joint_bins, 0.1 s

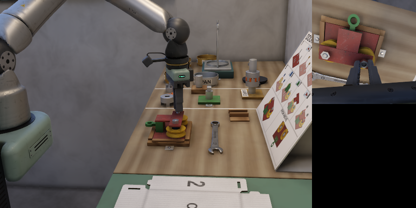R joints 14 58 -65 109 63 60 143, 282 -429 76, 0 0 -100, 95 31 0, 16. Torso joints 525. Camera -811 -531 459, 94 14 -32, 14 -99 -4

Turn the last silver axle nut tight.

128 128 128 128 128 128 128 60 128
